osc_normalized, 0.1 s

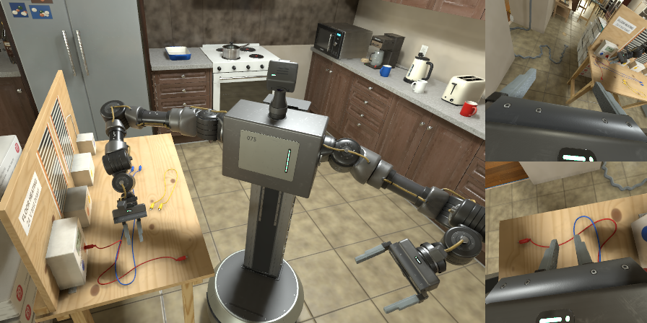R 459 -368 113, 45 43 -79, 69 -73 0, 30. L 520 377 365, 48 -76 -44, -79 -59 17, 110. Base. Camera 1042 205 976, -79 -26 -56, -35 94 6

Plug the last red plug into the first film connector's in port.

[-0.008, 0.033, -0.005, 0.001, -0.004, 0.112, 0.45, 0.000, 0.000, 0.000, 0.000, 0.000, 0.000, -1.00, 0.000, 0.000, 0.000]
